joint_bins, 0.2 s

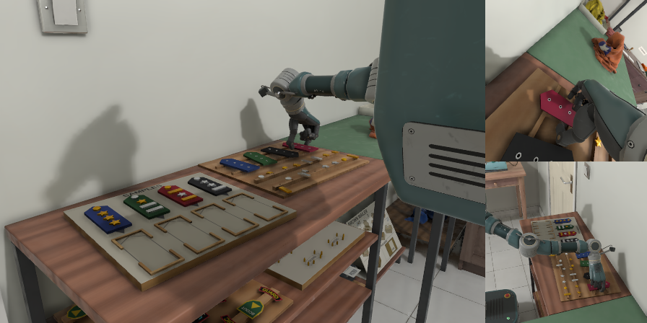R joints 70 39 -64 40 -143 85 -92, 660 -489 868, -1 7 -100, 4 -100 -7, 39, tips 15 10 114, 15 84 116, 6 44 75, -10 40 66, -21 39 59. Torso joints 686. Base. Camera -37 399 1175, 70 -65 -30, -68 -73 -1

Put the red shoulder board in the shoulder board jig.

128 128 128 127 128 127 128 103 128 128 128 128 128 128 128 128 128 128 128 128 128 128 128 128 128 128 128
